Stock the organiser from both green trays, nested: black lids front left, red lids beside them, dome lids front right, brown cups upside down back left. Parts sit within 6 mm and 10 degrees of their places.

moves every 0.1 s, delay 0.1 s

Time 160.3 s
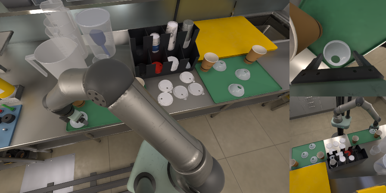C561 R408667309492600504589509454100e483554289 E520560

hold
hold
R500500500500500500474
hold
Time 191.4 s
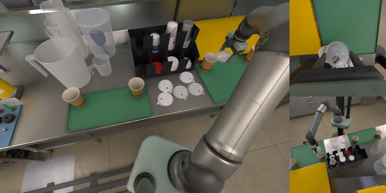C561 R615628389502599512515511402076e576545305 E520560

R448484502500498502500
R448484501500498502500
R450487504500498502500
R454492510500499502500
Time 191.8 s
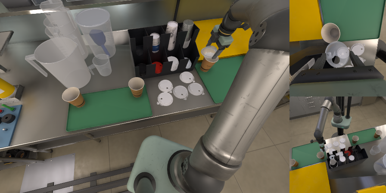C561 R592621390500599512518512402076e565538301 E520560

R462501520
R471510530500499501496
R481515533500499501508
R489516530
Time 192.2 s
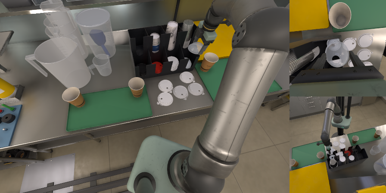C561 R577622400498599512519512403076e560540306 E520560

R494512521
R498506510
hold
hold
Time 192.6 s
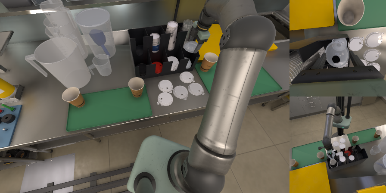C561 R575626408497599512519512403076e559548314 E520560

hold
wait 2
R500508503
R500518505
R500528504
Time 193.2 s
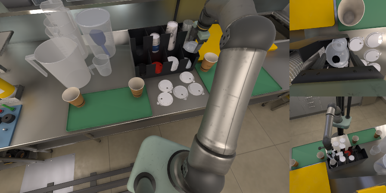C561 R575627409497599512519513403076e560548315 E520560

R500534501
R500537500
R500538500
R500533500
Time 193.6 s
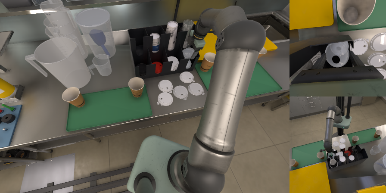C561 R575642409497599512519512403076e560553319 E520560

R500528500
R500523500
R500520500
R500510500
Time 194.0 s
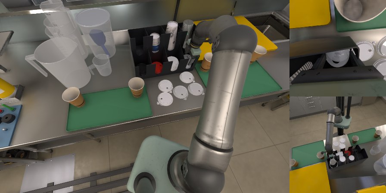C561 R575655409497599512519512403076e561557322 E520560

R500503500
hold
hold
R500501500500500500515
hold
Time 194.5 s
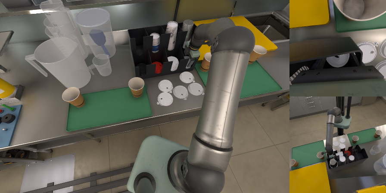C561 R575657409497599512519513403077e561558323 E520560

hold
hold
R500491498
R501477495
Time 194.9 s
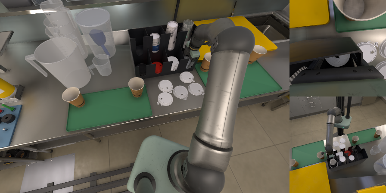C561 R575657409497599512519513403092e561559323 E520560

R502463492
R502454490
R503452485498500500500
R505455477496500500500
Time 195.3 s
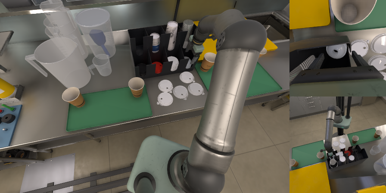C561 R576643406497599513519513403092e560551317 E520560

R501467467494499503500
R492482456491499507500
R478495456489498511500e506485480
R462502463491498515500
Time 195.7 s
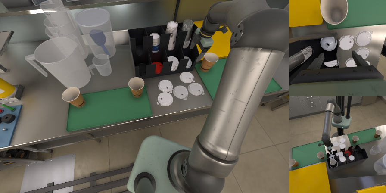C561 R575628392493600504519505402092e560540306 E520560

R452505470493498518500
R447505474494498520500
R447505477494498520500
R447506478494498520500
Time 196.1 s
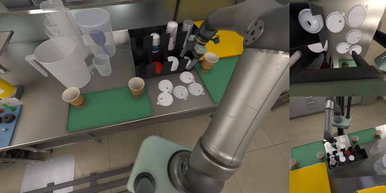C561 R556629378468594493522500402092e562537301 E520560

R446505478495498520500
R446505477495498520500
R447505477494498521500
R448507478494498521500
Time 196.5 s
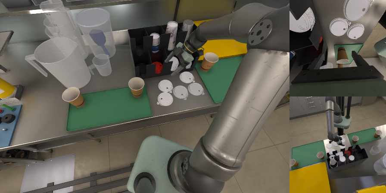C561 R532631368442580485525500403092e563537300 E520560

R451512480494498521500
R454520481494498522500
R462525485494499520500
R474525490495499516500
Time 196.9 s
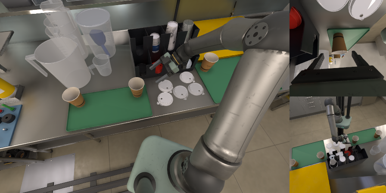C561 R511637360421557477528500404092e567543307 E520560

R485519495497499510500
R494509498
R498502499500500501500
R500500500
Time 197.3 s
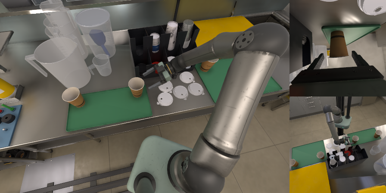C561 R503644357414543473529500404092e571552314 E520560

hold
hold
R488505495500500500518
R476511490
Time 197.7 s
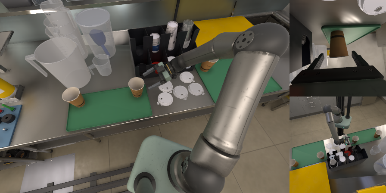C561 R503644357413542474529500404092e571552314 E520560

R469515488
R469515489
R473513491
R480510493
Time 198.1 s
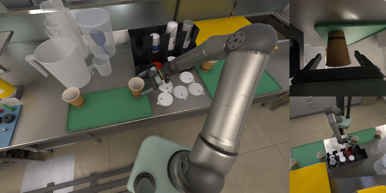C561 R491650352413542473529500404110e567554318 E520560

R490505496
R496501499
hold
R500500500
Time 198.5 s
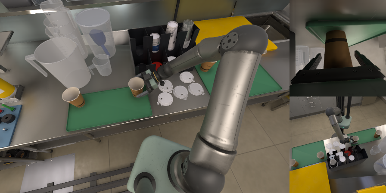C561 R485653351413542474529500404110e565556320 E520560

R501500500500500500460
R501500500500500500460
R500500500500500500465
hold
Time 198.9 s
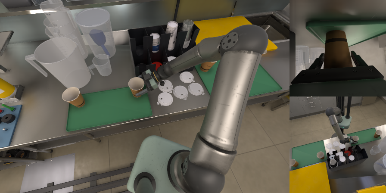C561 R486653351413542474529500404079e565556320 E520560

R499499499500500499500
R497491497502499494500
R493484495505499487500
R487490491508498479500
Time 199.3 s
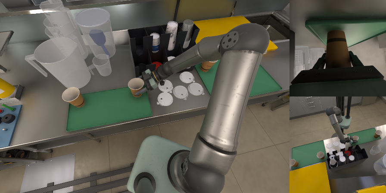C561 R485651350415546473530500405071e563553318 E520560

R482500486509497474500
R480504485510497472497
R481505485511497472500
R482505486511497472500
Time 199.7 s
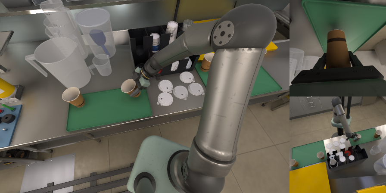C561 R478650345439576478534500406069e545538305 E520560

R482505486511497472500
R482505487512497472500
R482505487512497473500
R482506487512497473500
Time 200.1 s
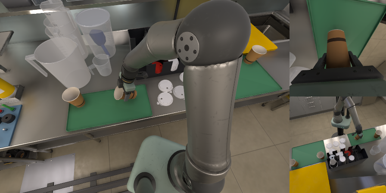C561 R470652339476597491538500408068e523532292 E520560

R483508488512497473500
R486513490511498476500
R491520493509498480500
R496522497506499487500
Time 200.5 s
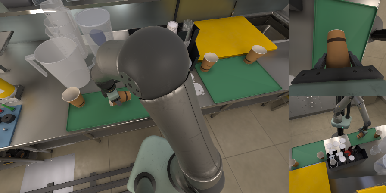C561 R462655334514599507542501409068e501536282 E520560

R499519499
R501511500501499499500
R501504500
R500500499500500500500
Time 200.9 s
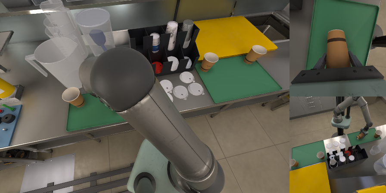C561 R461663333525596513544500410068e491542281 E520560

hold
R500500500500500500528
hold
hold
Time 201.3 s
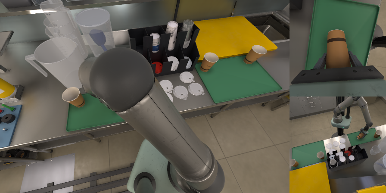C561 R461663333526596513544500410070e491542281 E520560

hold
hold
R502500501497500506500
R503501502493500513500
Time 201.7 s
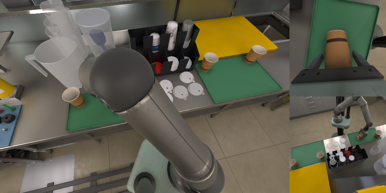C561 R461663333524596512544500410096e492542281 E520560

R506501503490500518500
R506501502488500522500
R506499503488500524500
R506499504488500525500
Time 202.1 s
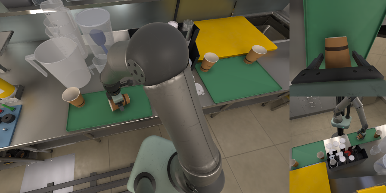C561 R464664334496600498544500410096e505538290 E520560

R506500504487500525500
R507500504487500525500
R507499504487500525500
R507498503487500525500e565529539
